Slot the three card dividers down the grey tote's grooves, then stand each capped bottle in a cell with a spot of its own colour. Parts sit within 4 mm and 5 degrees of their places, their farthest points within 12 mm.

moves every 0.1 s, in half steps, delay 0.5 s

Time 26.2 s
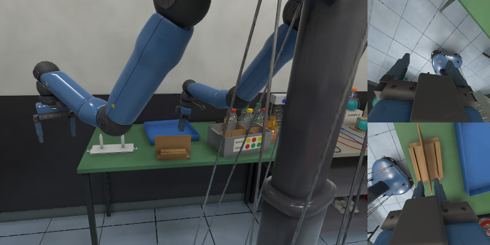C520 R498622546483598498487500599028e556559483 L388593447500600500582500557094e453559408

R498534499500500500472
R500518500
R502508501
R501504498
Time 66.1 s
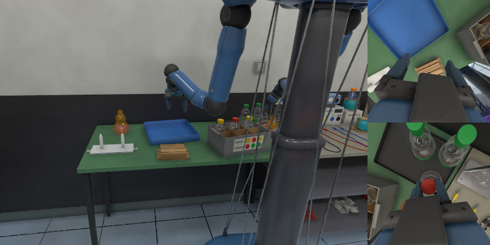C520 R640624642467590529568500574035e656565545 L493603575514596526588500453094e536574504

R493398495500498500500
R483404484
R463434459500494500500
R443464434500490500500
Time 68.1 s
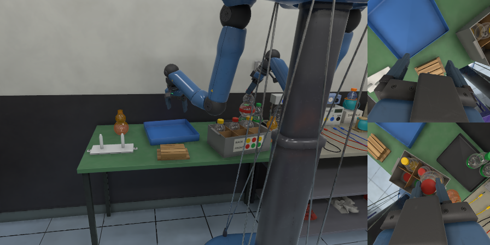C520 R591580587461590519544500590035e645574518 L493603575514596526588500453094e536574504

R441524435498488502500
R453546449498492502500
R475554472500496500500
R494548491500498500500
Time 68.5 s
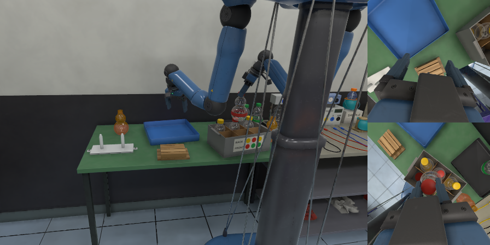C520 R576580569459590516536500593035e644574513 L493603575514596526588500453094e536574504

R500528500
hold
hold
R500500500
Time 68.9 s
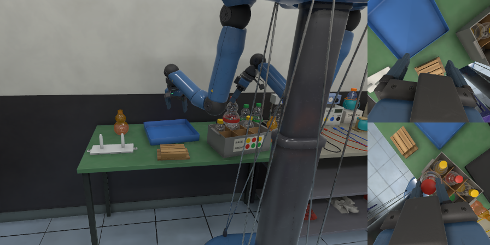C520 R565585557458590513530500596035e645574510 L493603575514596526588500453094e536574504

R500502500
R502516500
R502534500
R502554500
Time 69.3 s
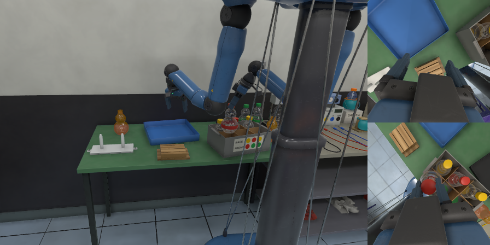C520 R564592556458590513529500596035e647575508 L493603575514596526588500453094e536574504

R502566500
R502570500
R500572500
R500568500
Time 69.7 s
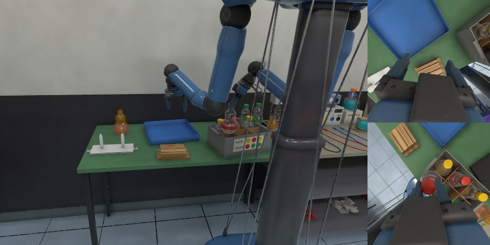C520 R564593556458590513529500596035e648575508 L493603575514596526588500453094e536574504

R500562500
R502548500
R502532500
R500518500
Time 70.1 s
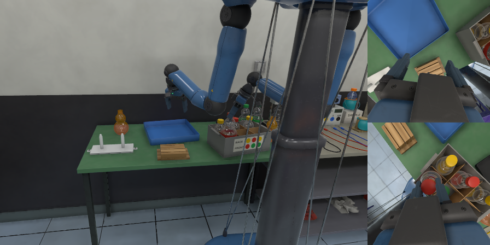C520 R564607556458590512529500596035e652575505 L493603575514596526588500453094e536574504

R500508500500500500525
hold
hold
hold
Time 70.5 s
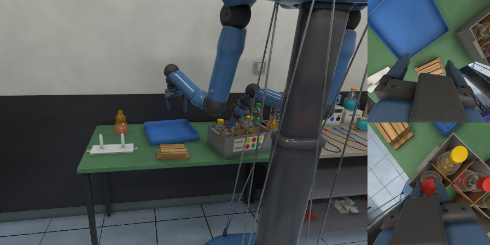C520 R564622556458590512529500596035e654575503 L493603575514596526588500453094e536574504

hold
hold
hold
hold
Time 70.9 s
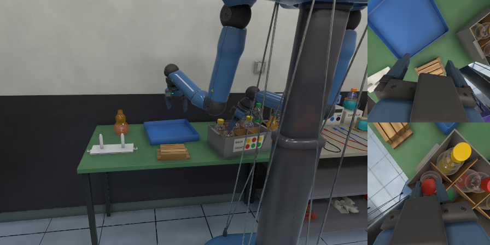C520 R564623556458590513529500596035e654575503 L493603575514596526588500453094e536574504

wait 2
R500472500
R501446504
R512440524500506500500
R524446551500510500500
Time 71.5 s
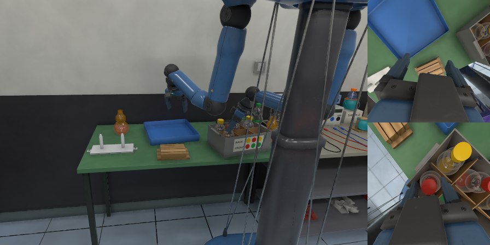C520 R564624556458590512529500596060e654575503 L493603575514596526588500453094e536574504

R534466575500514500500
R543490590500518500500
R546500594500520500500
R546502594500520500500
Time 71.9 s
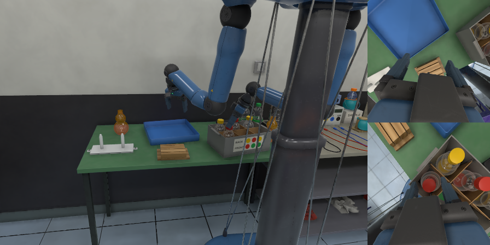C520 R564616557458590513529500596060e654575504 L493603575514596526588500453094e536574504

R546502596502520500500
R546502594502520498500
R546500594500520498500
R544500594500520500500
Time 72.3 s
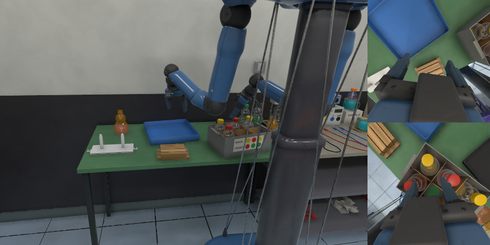C520 R573610574459590517540501591060e651575507 L493603575514596526588500453094e536574504

R546500596502520500500
R546500596502520500500
R546500594500520500500
R546500594500520498500
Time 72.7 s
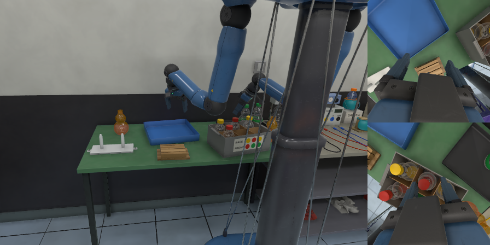C520 R583611595463590523554500584060e647574514 L493603575514596526588500453094e536574504

R548500594502520498500
R546500594502520500500
R545500592500518500500
R545498592500518500500
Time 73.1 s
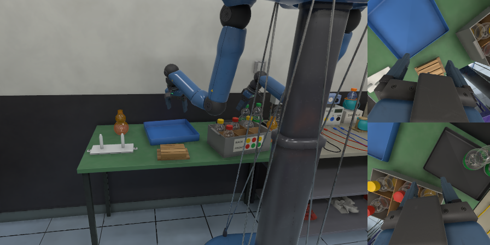C520 R593611617466590528566501575060e644572526 L493603575514596526588500453094e536574504

R545498592502520500500
R545500588502520500500
R536500571500514500500
R524498549500510498500
